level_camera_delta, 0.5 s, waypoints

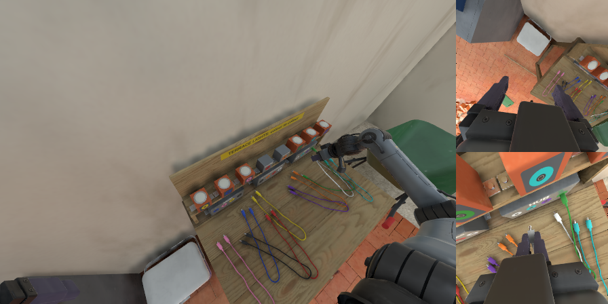R 471 664 478, -13 92 37, 94 0 34, 12. L -265 301 -67, 0 100 1, 53 0 85, 94. Base. Camera 779, 0 79 62, 100 0 0

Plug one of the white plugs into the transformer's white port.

R402492444498483499488 L500500500 B500500500
